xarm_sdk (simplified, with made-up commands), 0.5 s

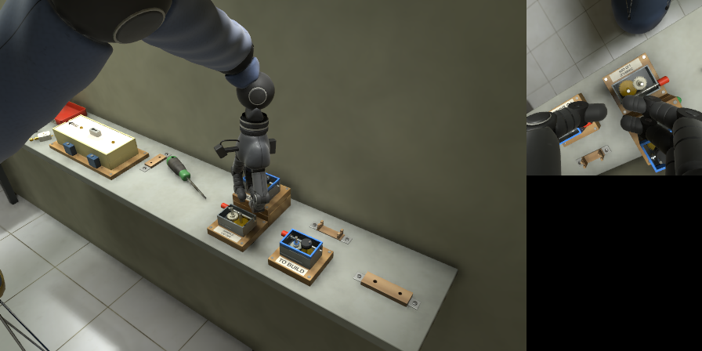R 589 -523 107, -17 -2 -98, 55 82 -11, 18, tips 0 -21 159, 15 20 160, -15 20 160. Base. Camera 0 -1021 758, 63 49 -60, 59 -81 -4
arm.set_servo_cartesian([589.1, -523.4, 107.5, -173.4, -7.6, 145.2])
arm.set_gripper_position(102)
arm.move_thumb(0.0, -21.0, 158.8)
arm.move_index(15.2, 19.7, 160.3)
arm.move_middle(-15.2, 19.8, 160.0)
base.move(0.0, 0.0, 0.0)

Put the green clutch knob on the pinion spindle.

arm.set_servo_cartesian([593.7, -477.6, 105.4, -172.2, -11.2, 176.9])
arm.set_gripper_position(103)
arm.move_thumb(0.0, -21.3, 159.0)
arm.move_index(15.2, 19.5, 160.4)
arm.move_middle(-15.2, 20.2, 160.7)
base.move(0.1, 0.1, 0.0)
